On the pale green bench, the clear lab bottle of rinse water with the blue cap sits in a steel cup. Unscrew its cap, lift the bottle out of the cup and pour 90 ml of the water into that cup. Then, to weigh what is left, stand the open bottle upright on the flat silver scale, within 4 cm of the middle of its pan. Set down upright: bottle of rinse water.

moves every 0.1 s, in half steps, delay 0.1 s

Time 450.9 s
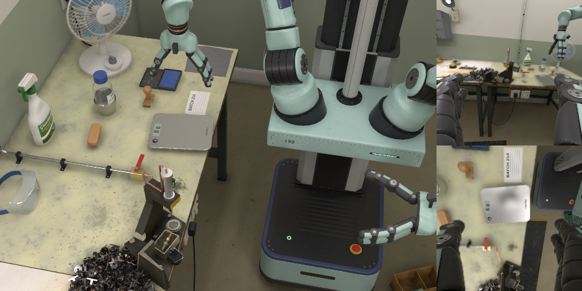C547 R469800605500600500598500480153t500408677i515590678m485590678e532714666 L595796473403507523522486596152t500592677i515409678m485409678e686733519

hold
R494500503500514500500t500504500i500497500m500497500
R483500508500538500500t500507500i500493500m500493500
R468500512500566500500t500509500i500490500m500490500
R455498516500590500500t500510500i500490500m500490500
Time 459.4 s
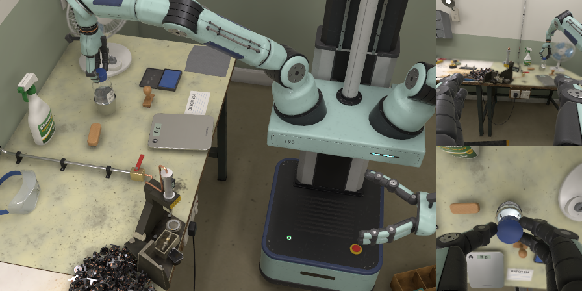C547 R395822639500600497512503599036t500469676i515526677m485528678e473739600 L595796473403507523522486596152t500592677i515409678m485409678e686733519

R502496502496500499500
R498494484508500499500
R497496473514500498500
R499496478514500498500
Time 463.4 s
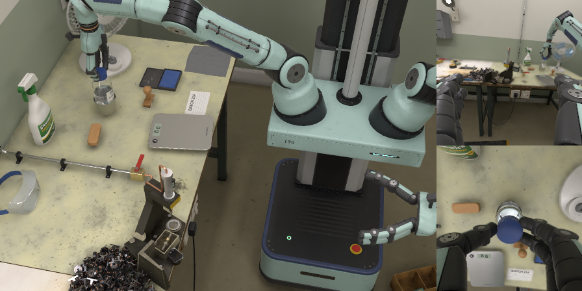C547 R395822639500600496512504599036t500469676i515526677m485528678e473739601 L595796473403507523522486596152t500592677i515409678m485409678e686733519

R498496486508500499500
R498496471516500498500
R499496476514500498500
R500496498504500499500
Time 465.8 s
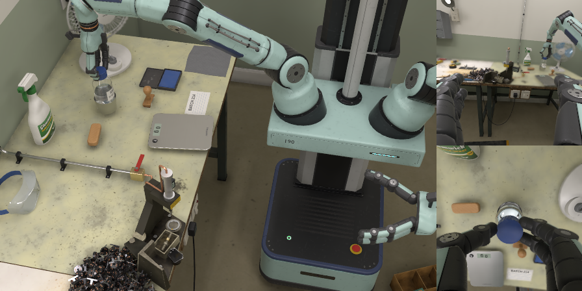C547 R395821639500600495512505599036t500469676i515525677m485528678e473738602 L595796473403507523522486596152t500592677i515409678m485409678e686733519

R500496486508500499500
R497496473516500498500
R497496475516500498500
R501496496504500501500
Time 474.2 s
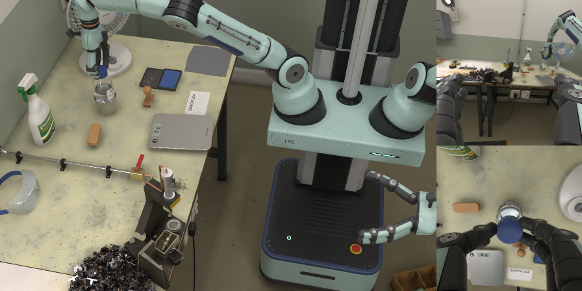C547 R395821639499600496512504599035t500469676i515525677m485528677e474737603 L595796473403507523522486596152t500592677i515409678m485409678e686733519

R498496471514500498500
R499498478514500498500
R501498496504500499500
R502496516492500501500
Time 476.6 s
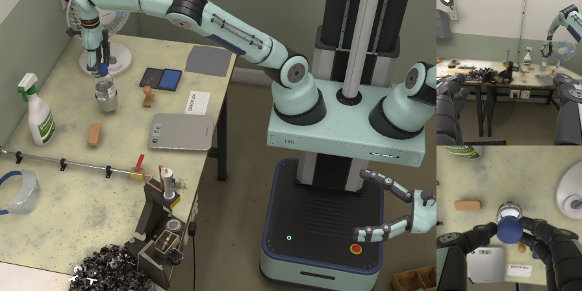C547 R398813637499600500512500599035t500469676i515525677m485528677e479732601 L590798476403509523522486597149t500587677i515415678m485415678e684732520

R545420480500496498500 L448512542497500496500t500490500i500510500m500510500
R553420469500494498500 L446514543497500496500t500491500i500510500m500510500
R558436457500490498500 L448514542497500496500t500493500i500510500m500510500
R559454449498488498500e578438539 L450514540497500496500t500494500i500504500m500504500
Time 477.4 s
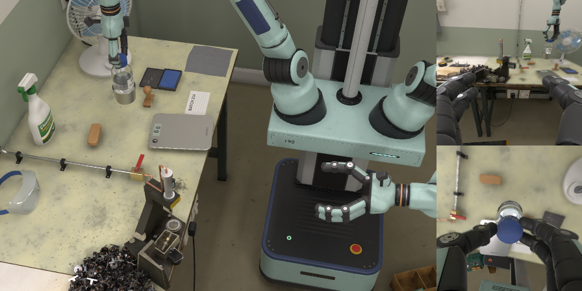C547 R421794618499600500497500600035t500469676i515525677m485528677e509708619 L568804494404515523521490597116t500572678i515433679m485433679e674727523

R568486414500480498500 L439516546495500493500t500497499i500500499m500500499
R570486414500478498500 L437516550495500493500t500494500i500505500m500505500
R570488414498478498500 L439516550495498493500t500501499i500499500m500499500
R570488412498480498500 L439516548495498493500t500500499
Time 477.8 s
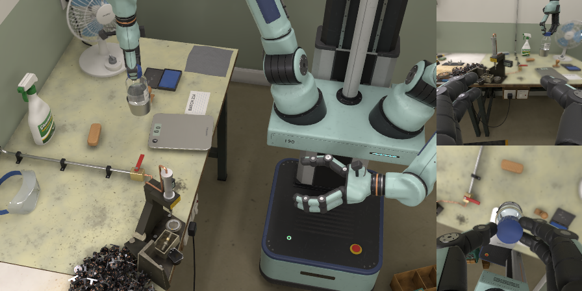C547 R435792600499600500482499598035t500469676i515525677m485528677e516706633 L555808504405521522521493598107t500566678i515437679m485437679e667725523

R570486412500480498500 L439516550e453494508
R570486412500478498500 L439516548497500496500e451496508
R568488412498478498500 L439518548495500493500
R570490414498480498500 L439516548495498493500
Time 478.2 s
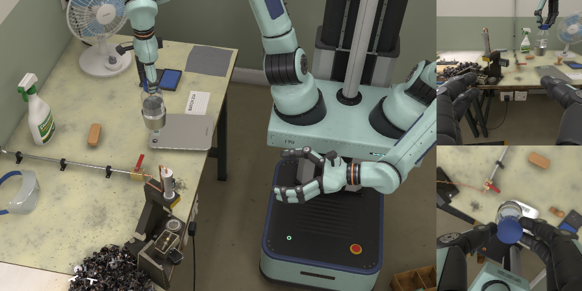C547 R450789581500600500467499594035t500469676i515525677m485528677e519707637 L541811514406525521521495598112t500568676i515433679m485433679e657725525

R570492416500480500500 L439516550495498493500
R570496414500480500500 L437516550495500495500
R570500412498480498500 L437516550495500495500
R570504414498482498500 L439516550495498493500
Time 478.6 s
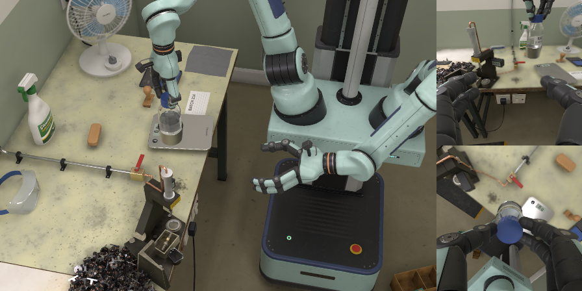C547 R465789563499600501453499588035t500469676i515525677m485528677e518706633 L528815525407529520521497598112t500568676i515433679m485433679e645725526

R570506416498482498500 L439514548495498493500
R560508425500484498500 L446514543497500496500
R551510436500486500500 L455512536496500497500
R537508452498490500500 L466508526
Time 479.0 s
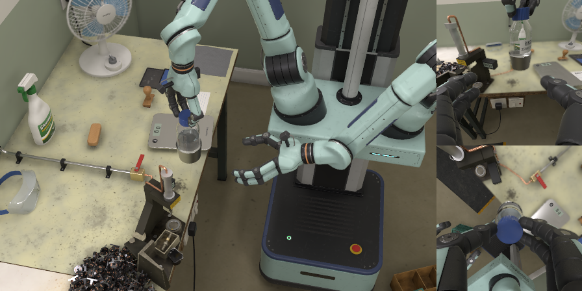C547 R479792546499600501442499581035t500469676i515525677m485528677e516705625 L515819535408533519520500598112t500568676i515433679m485433679e634725530

R526502469498494500500 L477504519498498498500
R514500486 L489502511
R507498495
L500500500
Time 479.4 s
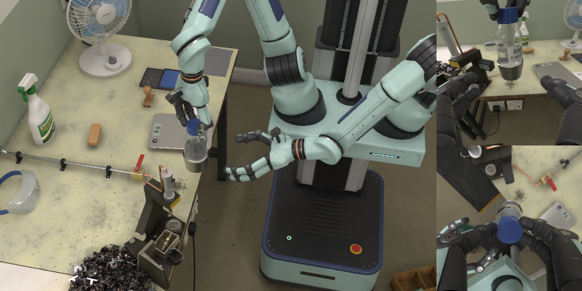C547 R482792543500600500441499581035t500469676i515525677m485528677e516705623 L512819536408534519520500598112t500568676i515433679m485433679e631725532

hold
hold
hold
Rt500531488i500474489
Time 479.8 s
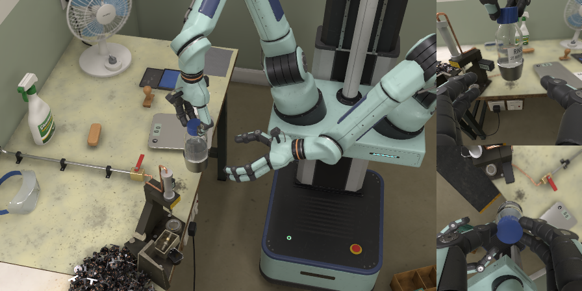C547 R482792543500600500441500581035t500469676i515525677m485528677e516705623 L512819536408534518520500598112t500568676i515433679m485433679e630725532

Lt500499500
L492504503t500496500i500503499m500503499
L477510507t500495500
L460516511i500504500m500504500
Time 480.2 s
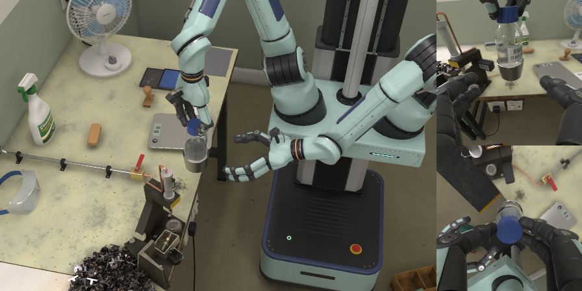C547 R482792543500600500441500581035t500469676i515525677m485528677e516705623 L510820537408534519520500598106t500564676i515436678m485436678e628726532

L450518512i500506500m500506500
L442522514t500499500
L436526514t500498500i500505500m500505500
L435526516t500497500i500505500m500505500
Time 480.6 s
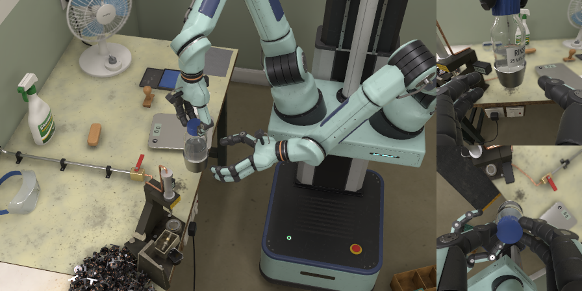C547 R482792543500600500441500581035t500469676i515525677m485528677e516705623 L498825540408534519520500598098t500562676i515442678m485442678e617732532

L442524514t500497500i500505500m500505500
L452518512t500496500i500505500m500505500
L462514509t500496500i500505500m500505500
L473510506t500496500i500505500m500505500e480516501
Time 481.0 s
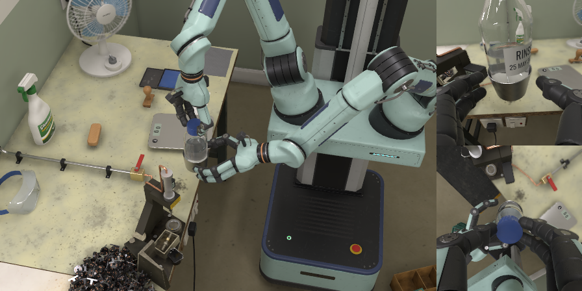C547 R482792543500600500441500581035t500469676i515525677m485528677e516705623 L487829542408534519520500598088t500558676i515447678m485447678e608738534

L481508506t500496500i500505500m500505500
L488504502t500495500i500505500m500505500
Lt500495500i500505500m500505500
Lt500495500i500505500m500505500
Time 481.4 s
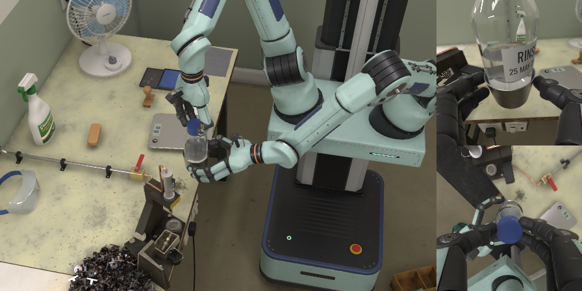C547 R482792543500600500441500581035t500469676i515525677m485528677e516705623 L484831543408534519520500598075t500552676i515454678m485454678e606740534

Lt500495500i500505500m500505500
Lt500495500i500505500m500505500
Lt500500501i500499500m500505500
Lt500501500m500505500
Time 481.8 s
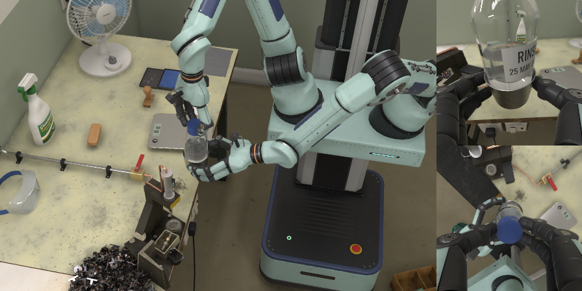C547 R482792543500600500441500581035t500469676i515525677m485528677e516705623 L484831543408534518520500598070t500549677i515455678m485459678e606740534

Lt500499500i500501500m500499500
Lt500484497i500512498m500509498
Lt500470494i500522496m500520496
Lt500462489i500529493m500528492
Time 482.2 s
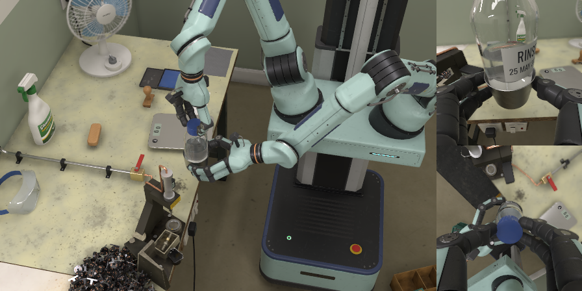C547 R482792543500600500441500581035t500469676i515525677m485528677e516705623 L484831543408534518520500598066t500547676i515456678m485460678e606740534

Lm500528493
R500498500 Lt500463489i500531493m500530492
hold
hold
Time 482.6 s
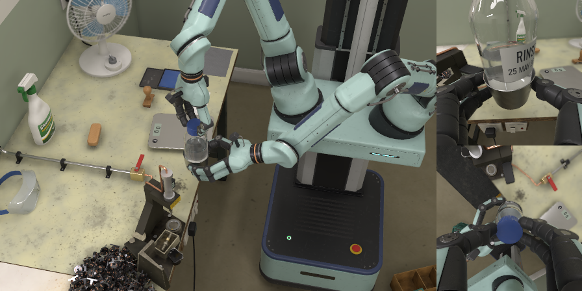C547 R482792543500600500441500581035t500469676i515525677m485528677e516705623 L484831543408534518519500598065t500546676i515456678m485460678e606740534

hold
hold
L502496498
hold
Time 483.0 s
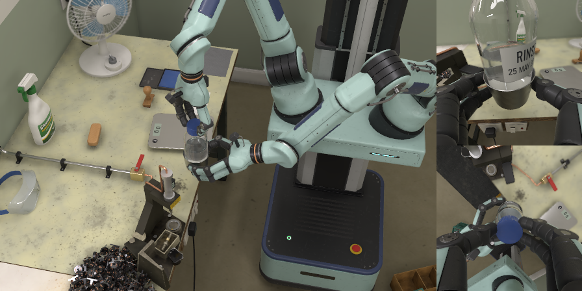C547 R482792543500600500441500581035t500469676i515525677m485528677e516705623 L484831543408534518519500598065t500546676i515456678m485460678e606740534

hold
hold
R500506502
R500514502
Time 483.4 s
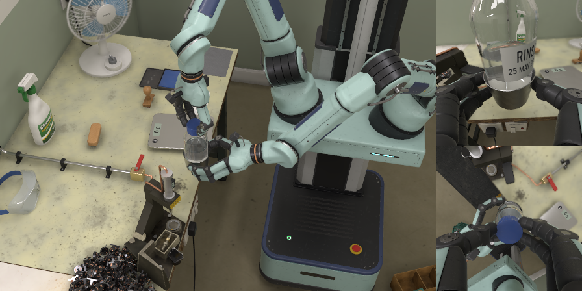C547 R482793543500600500441500581035t500469676i515525677m485528677e516705623 L484831543408534518519500598065t500546676i515456678m485460678e606739534

R500516500
R502518500500494500500
R502514500500464500500
R502512502502434500500
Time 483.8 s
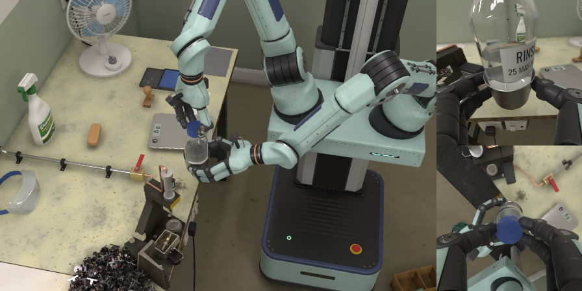C547 R482794543500600499433501574035t500469676i515525677m485526676e516705623 L484832543408535518519500598065t500546676i515456678m485460678e605740534

R502510500502418500500
R504510501502412500500t500532488m500476492
R504510501500410500500
R504512501500410500500
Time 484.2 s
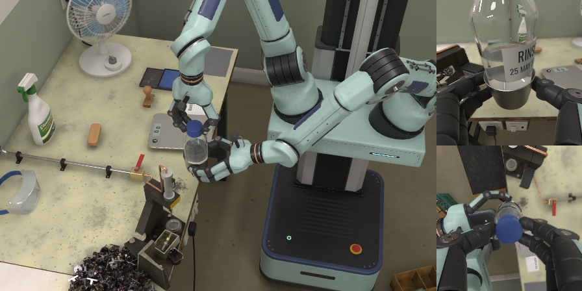C547 R482794543500600500403500525034t500469676i515525676m485526676e516705623 L484832543408535517518500598065t500546676i515456678m485461678e605739535

R502512500502410500500
R502508500502430498500
R502500500500466498500 L502490500
R502498500500472500500
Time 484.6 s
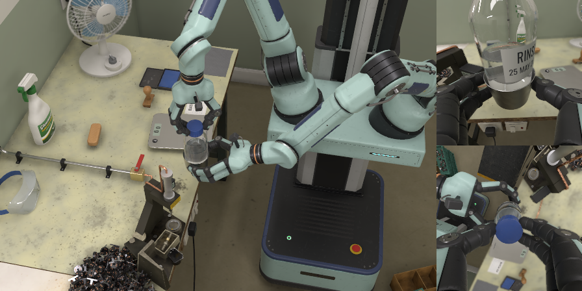C547 R482793542500600500402500479035t500469676i515525676m485526676e516705623 L484831543408534518519499598065t500546676i515456678m485460678e606740534

R502502500500446500500
R504504501502424500500
R502506500502416500500
R502504502500416500500
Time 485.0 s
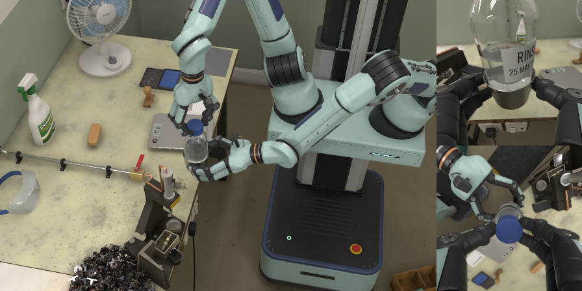C547 R482793543500600500423500436035t500469676i515525676m485526676e516705623 L484831543408534518519500598065t500546676i515456678m485460678e606740534

R502504502500416500500
R502504502500416500500
R502504500500414500500
R502504500500414500500
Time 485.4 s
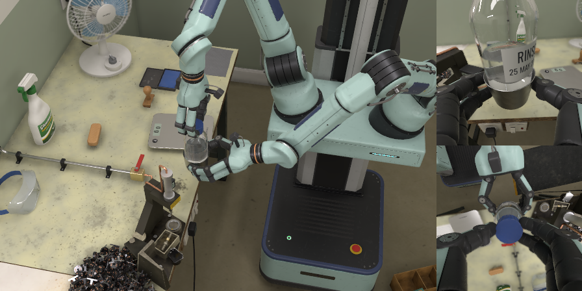C547 R482793543500600500474500403035t500469676i515525676m485526676e516705623 L484831543408534518519500598065t500546676i515456678m485460678e606740534

R502504502500416500500
R502504502500416500500
R502504502500416500500
R502504500500416500500
